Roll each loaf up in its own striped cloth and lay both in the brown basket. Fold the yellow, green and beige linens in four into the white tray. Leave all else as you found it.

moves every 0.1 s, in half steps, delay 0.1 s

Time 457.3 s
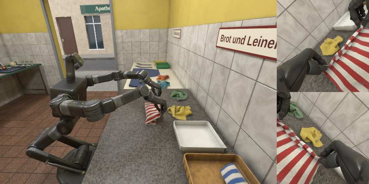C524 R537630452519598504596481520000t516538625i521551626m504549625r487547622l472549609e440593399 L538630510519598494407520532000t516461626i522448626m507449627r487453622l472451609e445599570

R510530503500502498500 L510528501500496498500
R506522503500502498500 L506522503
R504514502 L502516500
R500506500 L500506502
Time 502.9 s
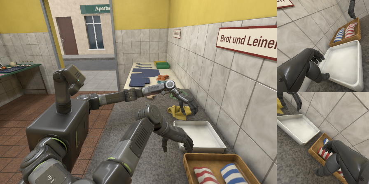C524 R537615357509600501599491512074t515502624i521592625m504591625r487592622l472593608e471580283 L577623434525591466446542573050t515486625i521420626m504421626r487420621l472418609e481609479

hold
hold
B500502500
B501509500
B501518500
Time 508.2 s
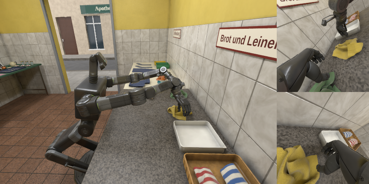C524 R578638458500600500557500418048t515516624i521578625m504579625r487580622l472581609e496592438 L582623533525591466447542573050t515486625i521420626m504421626r487420621l472418609e485609578

R502512496
R498504498
hold
hold
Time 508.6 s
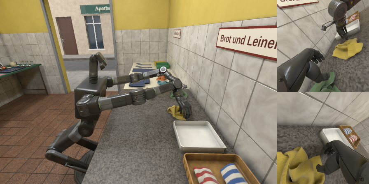C524 R580641458500600500553500415048t515516624i521578625m504579625r487580622l472581609e496594441 L582623533525591465447542573050t515486625i521420626m504421626r487420621l472418609e485609578

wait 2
R494498497
hold
R494496495
hold
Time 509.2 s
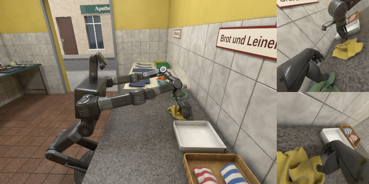C524 R580641458500600500553499415048t515516624i521578625m504579625r487580622l472581609e496594440 L582623533525591465447542573050t515486625i521420626m504421626r487420621l472418609e485609578

hold
hold
R496510498
R496522498
R496528496502502500500
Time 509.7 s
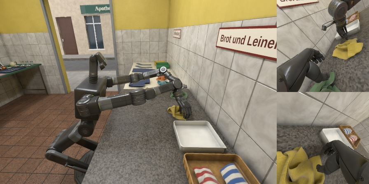C524 R579642458500600500553500415048t515516624i521578625m504579625r487580622l472581609e496595440 L582623533525591465447543573050t515486625i521420626m504421626r487420621l472418609e485609578

R496526496
R496516498
hold
hold
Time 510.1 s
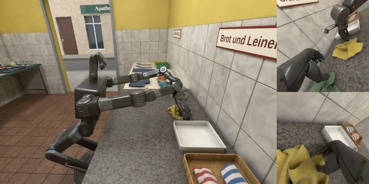C524 R580647458500600500553500415048t515516624i521578625m504579625r487580622l472581609e496597439 L582623533525591465447542573050t515486625i521420626m504421626r487420621l472418609e485609578

hold
R496500500
R496502498
R496504498
R496504498
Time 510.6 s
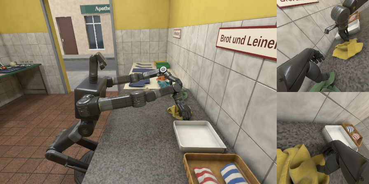C524 R580647458500600500553500415048t515515624i521578625m504579625r487580622l472581609e496597440 L582623533525591465447542573050t515486625i521420626m504421626r487420621l472418609e485609578

R494506497
hold
R496506498m500499500
hold
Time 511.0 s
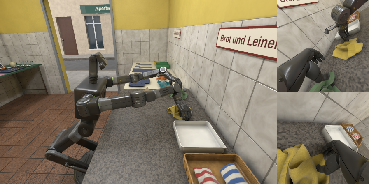C524 R579647458500600501553500415048t515515624i521578625m504579625r487580622l472581609e496597439 L582623533525591465447543573050t515486625i521420626m504421626r487420621l472418609e485609578

Rt499500500
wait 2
Rt500505500i500495500m500495500r500495500l500496500
hold
Ri500495500m500495500r500494500l500496500
R496504498t500504500i500495500m500495500r500494500l500496500
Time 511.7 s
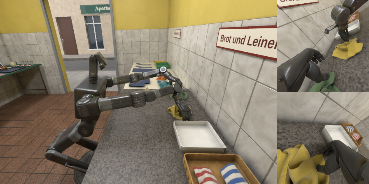C524 R579647458500600501553500415042t515517624i521574625m504574625r487575622l472578609e496597440 L582623533525591465447543573050t515486625i521420626m504421626r487420621l472418609e485609578

Rt500504500i500495500m500495500r500494500l500496500
Rt500504500i500495500m500495500r500494500l501495500
Rt500505500i500494500m500495500r500494500l501495500
Rt500505500i500494500m500495500r500494500l500495500
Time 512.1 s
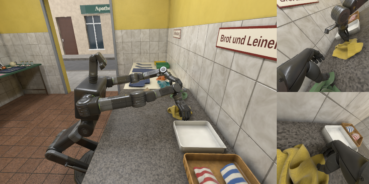C524 R580647458500600501553500415034t515520624i521570626m504568625r487568622l472572609e496597439 L582623533525591465447542573050t515486625i521420626m504421626r487420621l472418609e485609578

Rt500505500i500494500m500495500r500494500l500495500
Rt500505500i500493500m500495500r500494500l500495500
Rt500505500i500493499m500495500r500494500l500495500
Rt500506500i500492499m500495500r500494500l500494500
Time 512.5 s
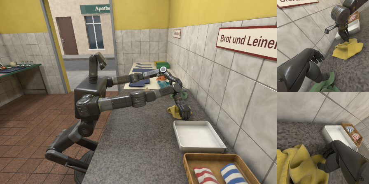C524 R580647457500600500552500415024t515525625i521566626m504562625r487560622l472566609e496597439 L582623533525591465447543573050t515486625i521420626m504421626r487420621l472418609e485609578

Rt500506500i500492499m500495500r500494499l500494500
Rt500506500m500495500r500494499l500494500
R496506498t500506500i500495500m500495500r500494500l500494500
Rt500506500i500495500m500495500r500495500l500494500
